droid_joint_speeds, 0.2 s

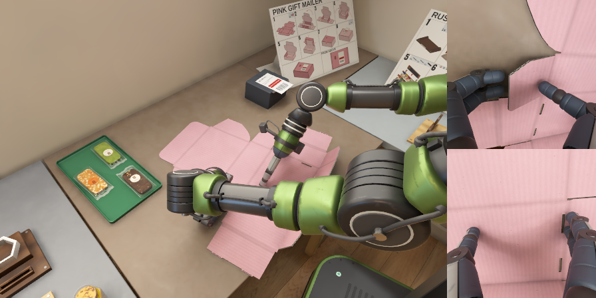R joints -19 1 79 38 -63 91, 480 -32 18, 20 -2 -98, 3 -100 2, 126, tips 0 -75 145, 12 74 147, -12 73 147. L joints 8 20 50 52 -83 70, 549 169 6, 0 -21 -98, 1 -98 21, 46, tips 0 32 129, 12 -31 130, -12 -31 130. Torso joints 783. Base. Camera 302 547 692, 36 -59 -72, -85 -53 1

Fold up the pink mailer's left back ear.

[0.00, 0.00, 0.00, 0.00, 0.00, 0.00, 0.08, 0.000, 0.000, 0.000, 0.000, 0.000, 0.000, 0.000, 0.000, 0.000, -0.15, -0.05, 0.09, 0.03, 0.09, 0.11, 0.64, 0.000, 0.000, 0.000, 0.000, 0.000, 0.000, 0.000, 0.000, 0.000, 0.000, 0.000, 0.000, 0.00]
